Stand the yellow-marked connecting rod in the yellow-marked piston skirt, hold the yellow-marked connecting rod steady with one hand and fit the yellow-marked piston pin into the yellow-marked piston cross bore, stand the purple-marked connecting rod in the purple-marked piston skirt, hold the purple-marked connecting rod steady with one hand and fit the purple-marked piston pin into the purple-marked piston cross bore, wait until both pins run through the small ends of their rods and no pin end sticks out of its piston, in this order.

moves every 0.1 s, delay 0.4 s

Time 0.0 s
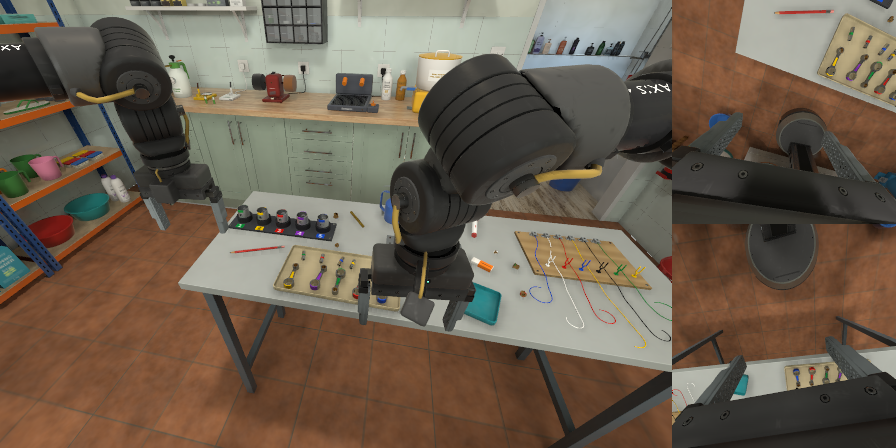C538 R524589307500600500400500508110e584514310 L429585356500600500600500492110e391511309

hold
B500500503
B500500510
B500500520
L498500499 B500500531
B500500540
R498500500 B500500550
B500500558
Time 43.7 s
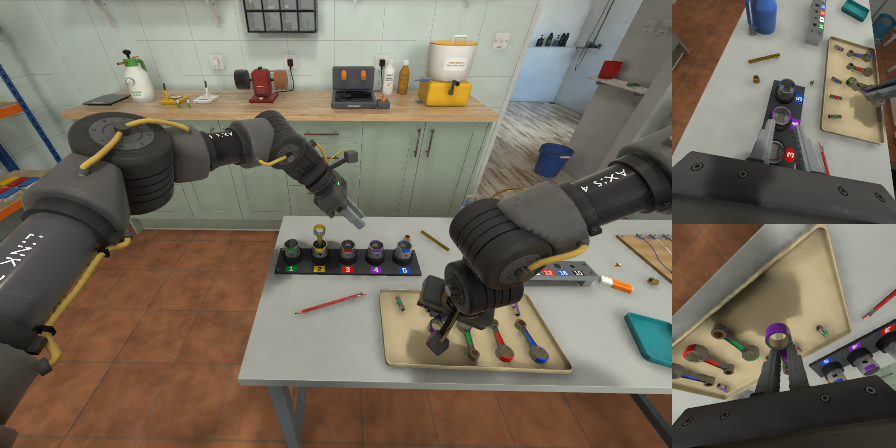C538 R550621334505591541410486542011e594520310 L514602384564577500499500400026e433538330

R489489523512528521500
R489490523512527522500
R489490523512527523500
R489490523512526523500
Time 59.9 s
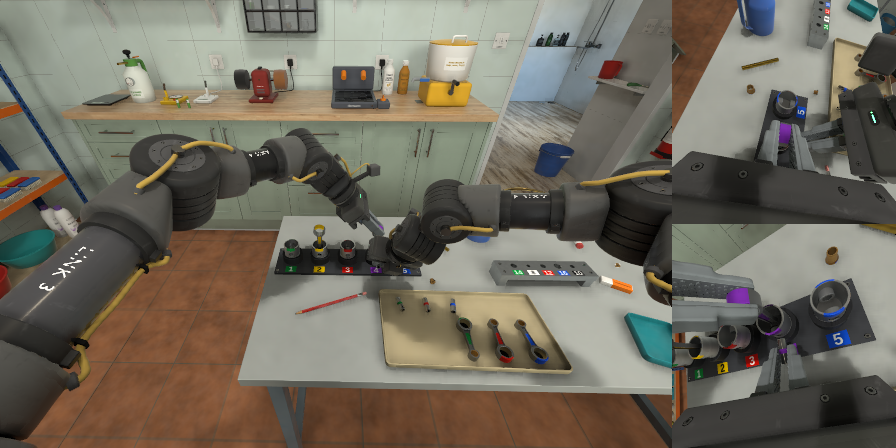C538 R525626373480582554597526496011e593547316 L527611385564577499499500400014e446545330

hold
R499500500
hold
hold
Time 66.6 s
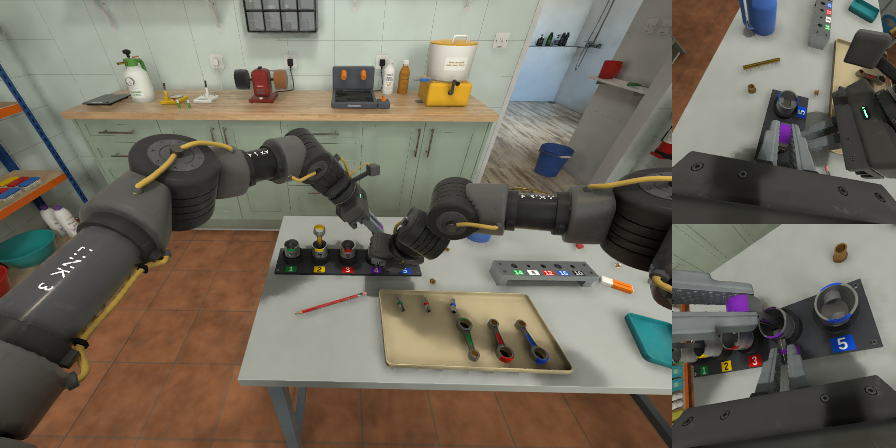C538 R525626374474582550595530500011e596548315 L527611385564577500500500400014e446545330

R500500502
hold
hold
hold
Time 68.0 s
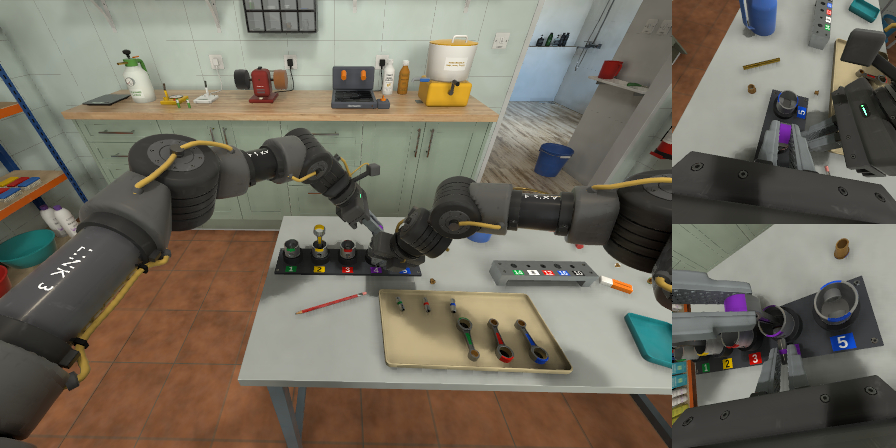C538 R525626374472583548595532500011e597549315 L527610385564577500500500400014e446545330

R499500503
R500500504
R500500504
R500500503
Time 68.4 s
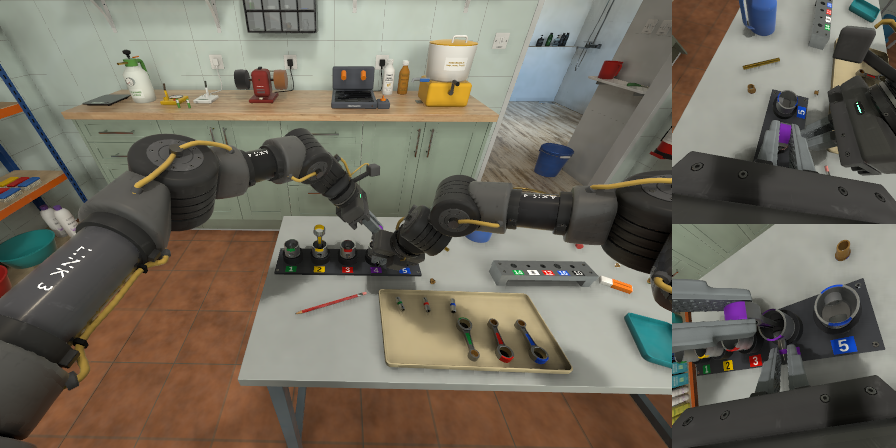C538 R525626376471583547595533500011e597549315 L527611385564577500500500400014e445545330

R500500502
hold
R500500501 L500500501
L500500501
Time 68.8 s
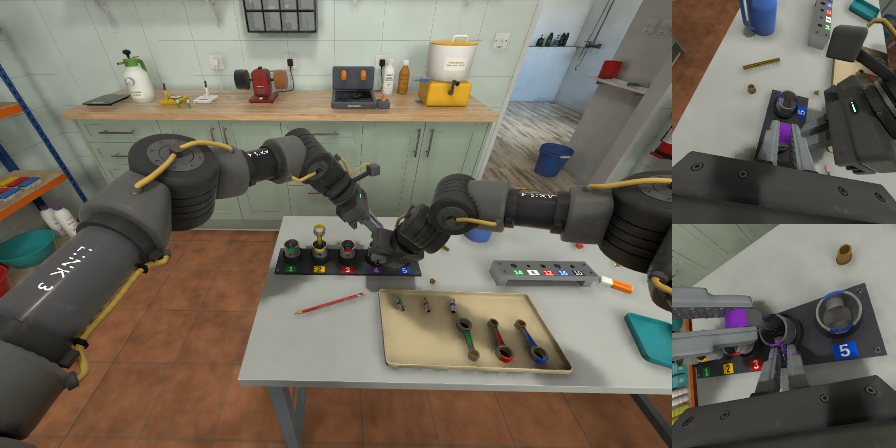C538 R525626377471583547595532500011e596549315 L527610385564577500500500400014e446545330

hold
R500500501500500500514
R500500501500500500507
hold
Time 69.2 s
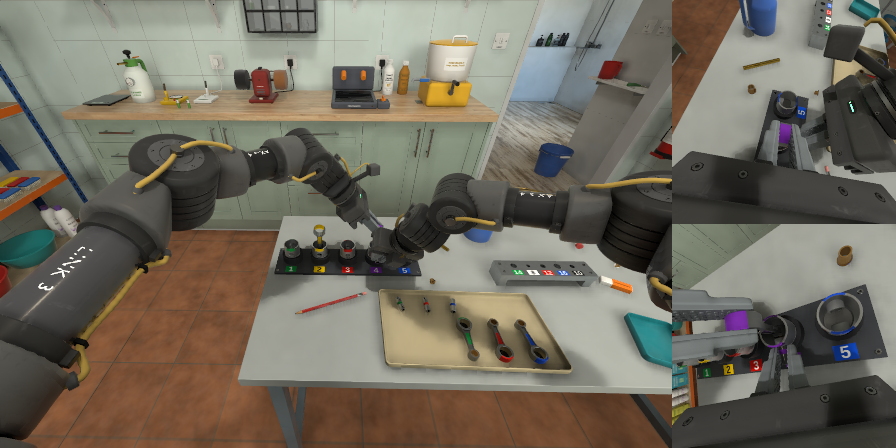C538 R525626378471583547595532500011e596549316 L527610385564577500500500400014e446545331

hold
hold
hold
R500500499
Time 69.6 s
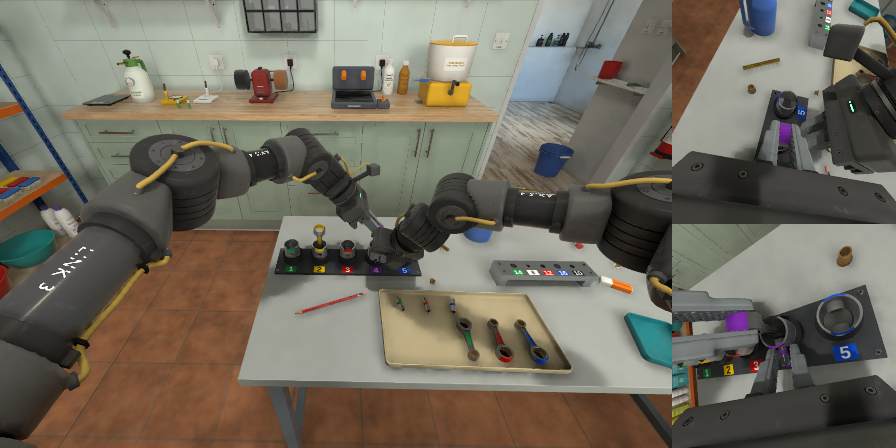C538 R525626378471583547595533500018e596549316 L527610385564577500500500400014e446545330

R500500497
R500500495
R500500494
R500500494
R500500494
R500499494
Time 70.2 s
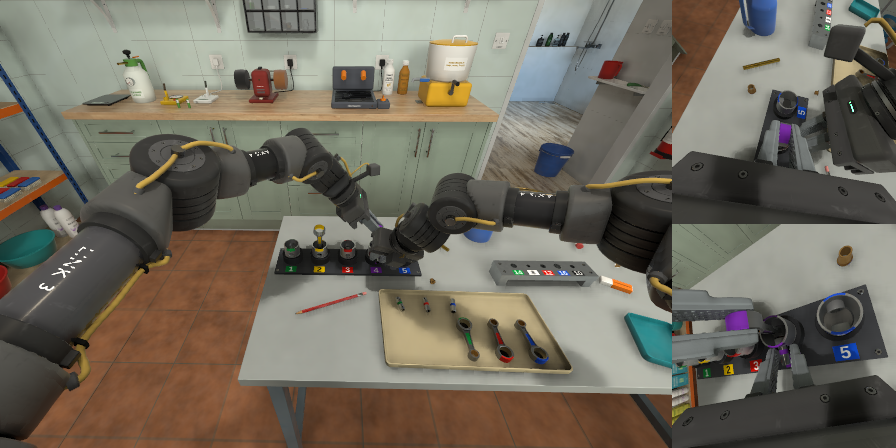C538 R525626377471583547595532500018e596549315 L527611385564577500500500400014e446545330

R499499494
R500500494
R500500494501500499500
R501500494502500497500
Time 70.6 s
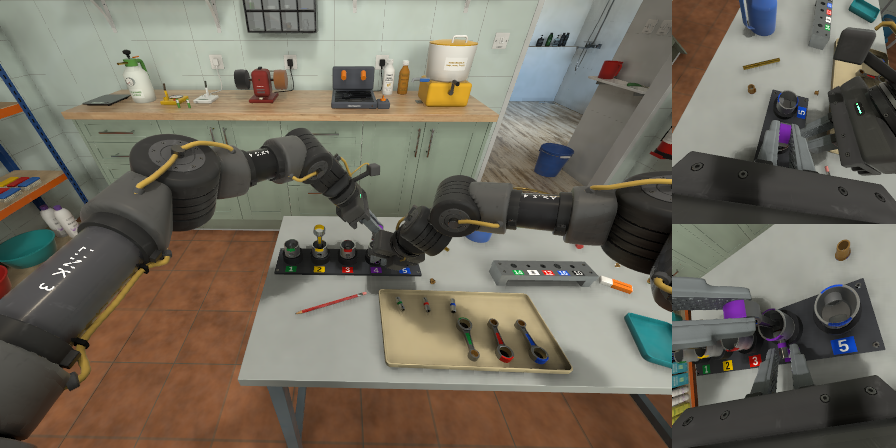C538 R525626375471583547595533500018e597549315 L527611385564577500500500400014e446545330

R502501496505501493500
R504502497508501489500
R505502498511502485500
R506502498512502484500
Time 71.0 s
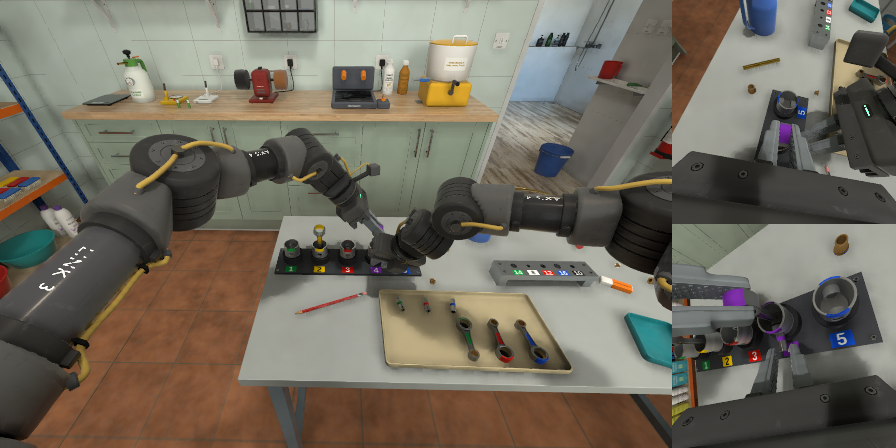C538 R525626373472583548595532500018e598549315 L527610385564577500500500400014e446545330

R505502499511502485500
R505501499510502486500e470493507
R504500500507501490500
R502499501
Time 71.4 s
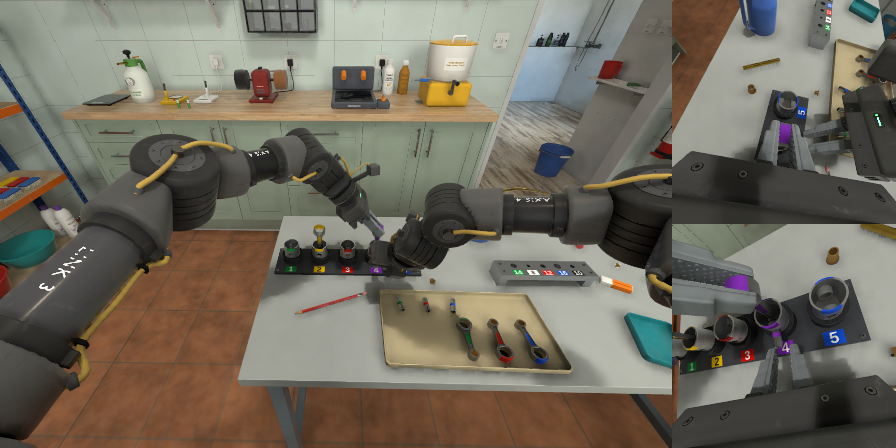C538 R526627372483581556598519502018e593547316 L527610385564577500500500400014e446545330

R501500503
R500500505
R500501505
R499501505
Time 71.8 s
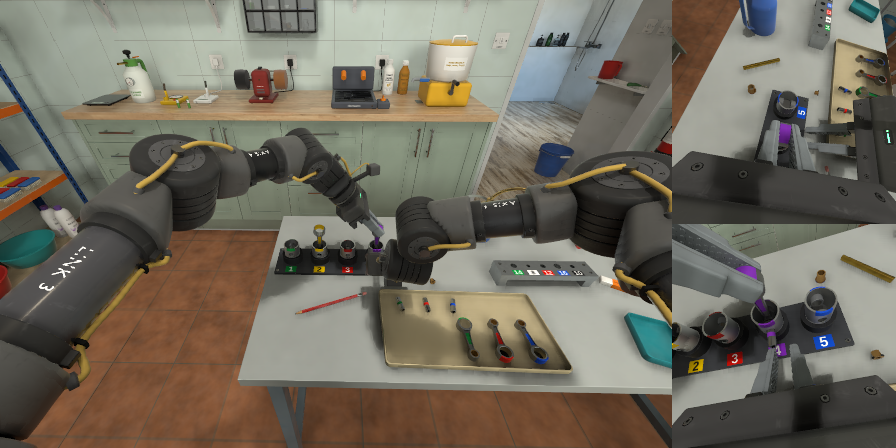C538 R528627371498575566600502501018e583545319 L527610385564577500500500400014e446545330

R500501505
R500500506
R500500506
R500500506
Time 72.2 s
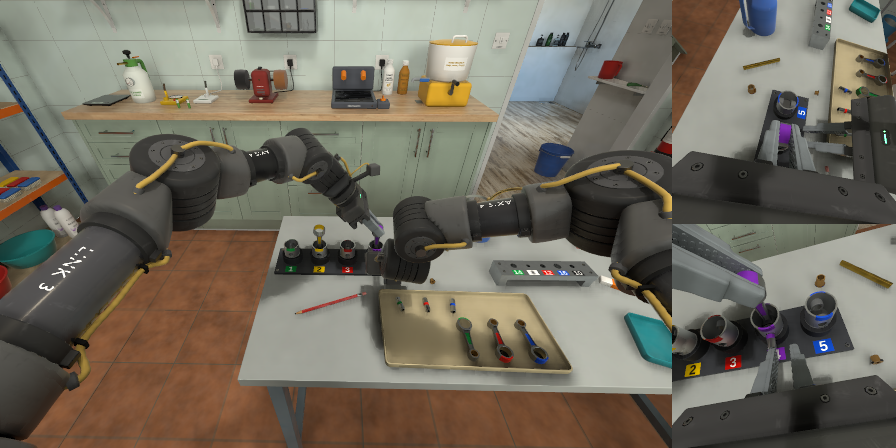C538 R528627373499574567600500501018e583545319 L527611385564577500500500400014e446545330

R500500506
R500500506
R500500506
R500500506
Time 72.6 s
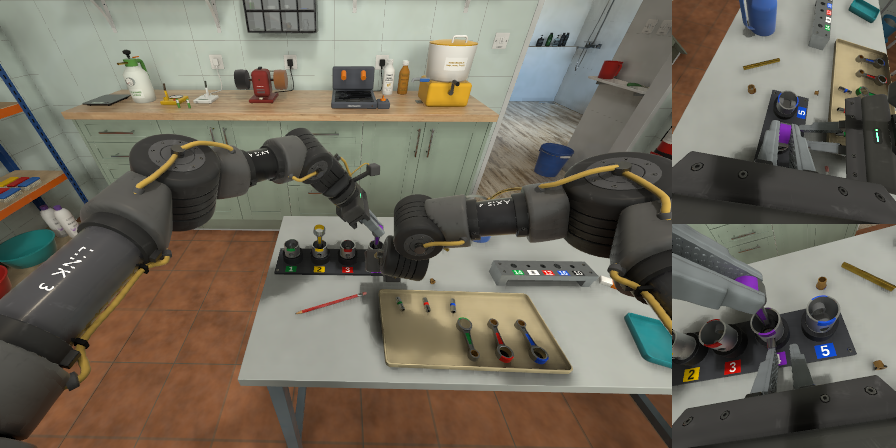C538 R529628375499574567600500501018e583546319 L527610385564577500500500400014e446545330

R500500505
R500500504
R499500503
R500500502
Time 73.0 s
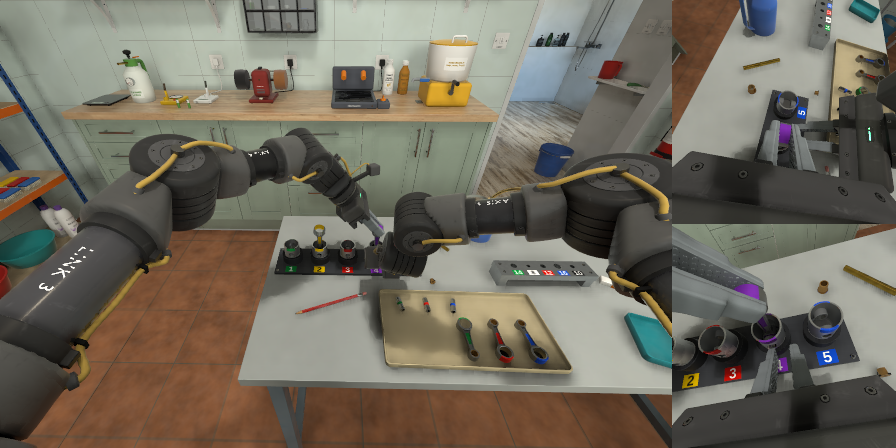C538 R528628377499574567600500501018e582546319 L527610385564577500500500400014e446545330

hold
hold
R500500498
R500499494 L500500500500500500515
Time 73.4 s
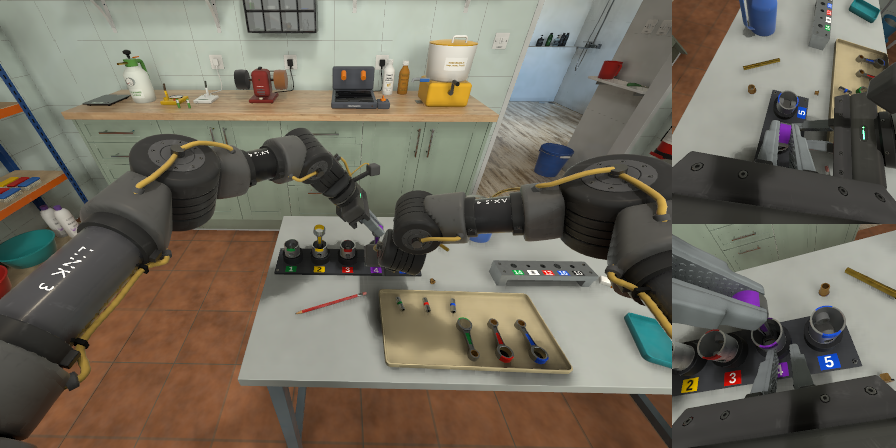C538 R528628379499574567600500501018e582546319 L527610385564577500500500400014e446545331

R500498487 L500500500500500500512
R501496481
R504490479499500500500
R507483479497500500540
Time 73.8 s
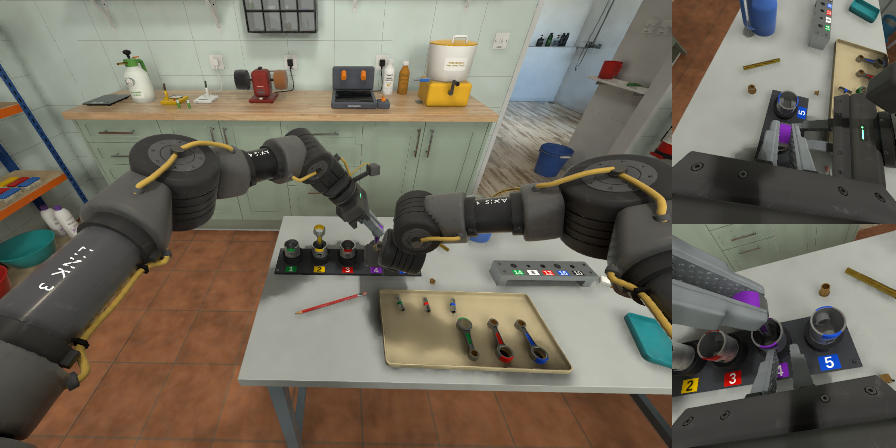C538 R528628379499574567600500501018e582546319 L527610385564577500500500400014e446545330

R510476479496500500540
R512471478495500500540 L499498499
R512470477495500500540 L496494499
R511471478495500500536e509468490 L491488500
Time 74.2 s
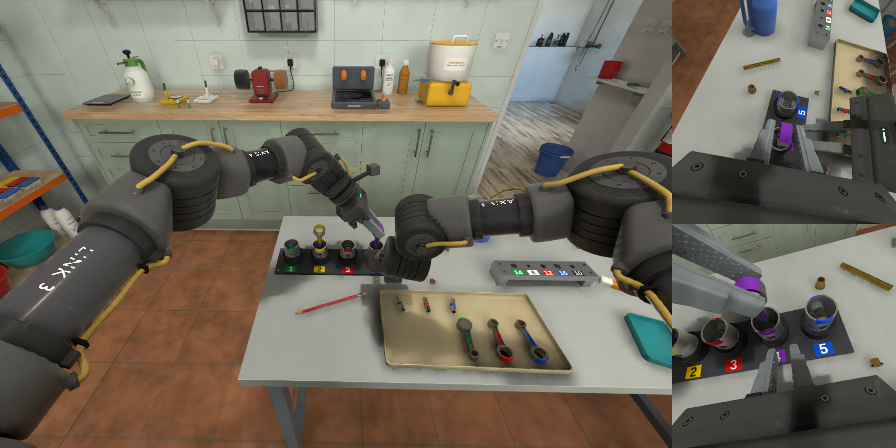C538 R529626373499574567600500501018e584545318 L527610385564577500500500400026e446545330

R508476482496500499500e504468491 L484480500
R506483488e500471492 L478472500500500500540
R503491494e499482495 L473466500500500500540
R501497497499500500500 L473466499500500500540
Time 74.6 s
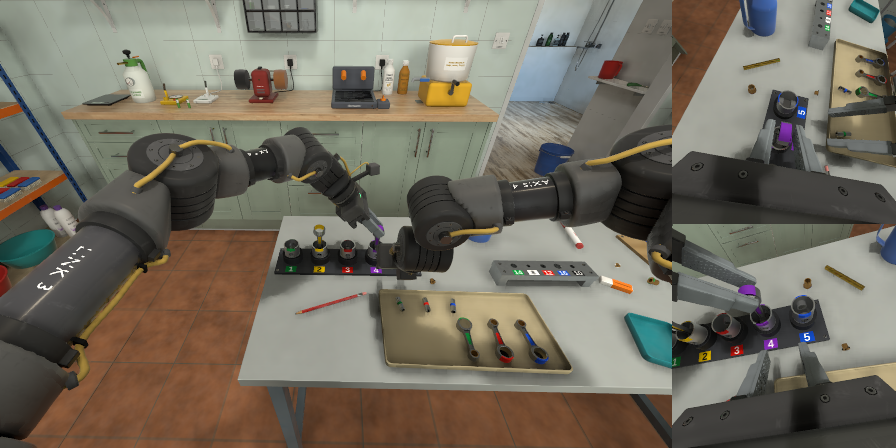C538 R533616364499578563600501501048e589535316 L526610385564577500500500400026e445544330

L475468500
L479472500
L485480500
L492490499
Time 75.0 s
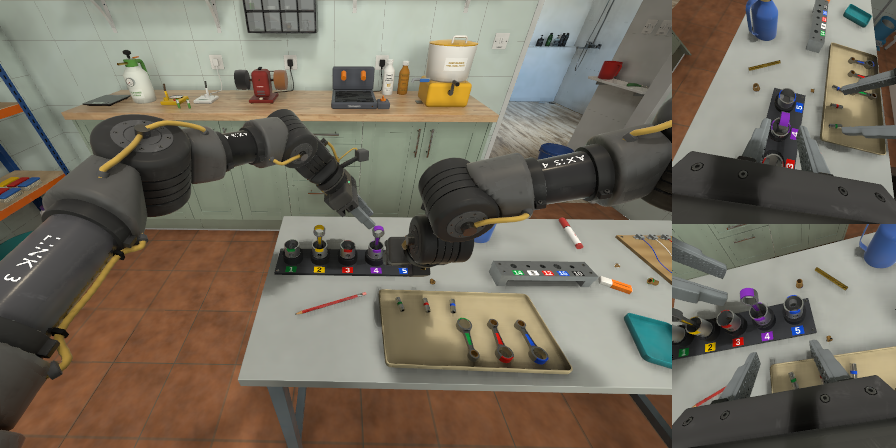C538 R536609359499580560600500501069e590525313 L520602385564577500501500400037e437538330

L497496499
hold
hold
hold
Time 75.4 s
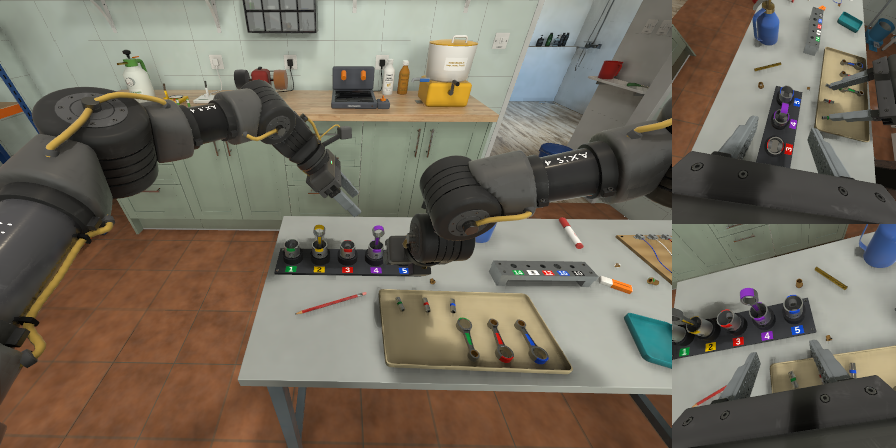C538 R536608359499580560600500501069e590525313 L510589385564577501501500400070e430530328

hold
hold
hold
hold
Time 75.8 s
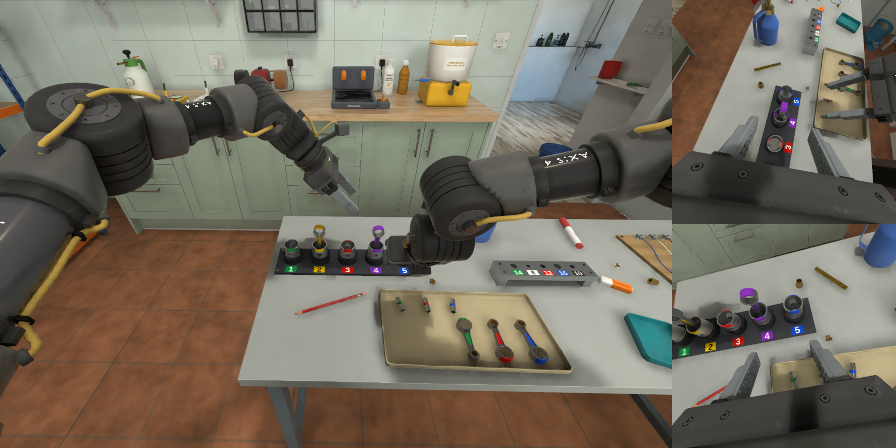C538 R536608359499580560600500501069e590525313 L509588385564577500501500400070e429530328

L500500500
hold
hold
hold
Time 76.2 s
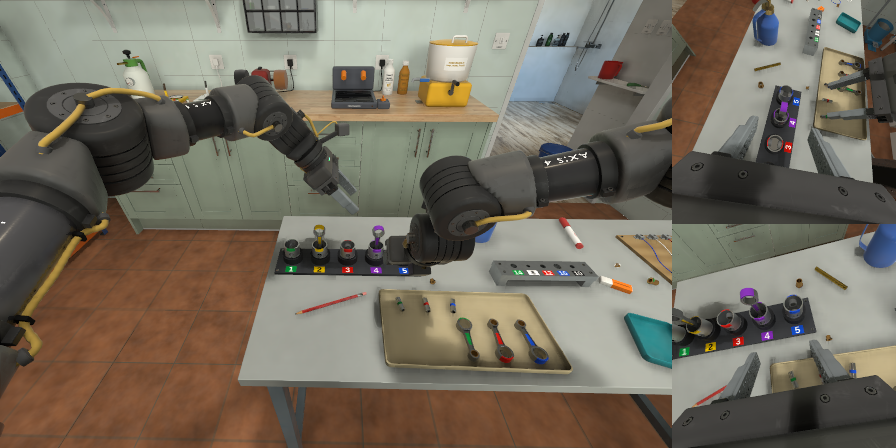C538 R536608359499580560600500501069e590525313 L509588385564577500501500400070e429530328

hold
hold
hold
hold
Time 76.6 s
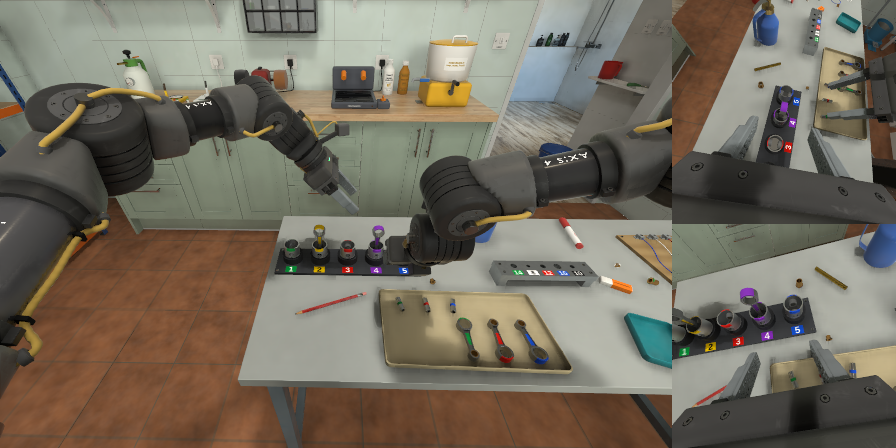C538 R536608359499580560600500501069e590525313 L509588385564577500501500400070e429530328

hold
hold
hold
hold
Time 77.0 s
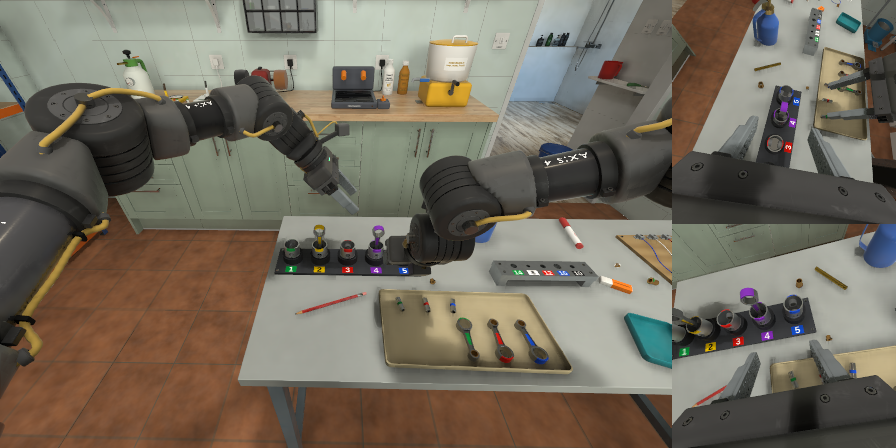C538 R536608359499580560600500501069e590525313 L509588385564577500501500400070e429530328

done
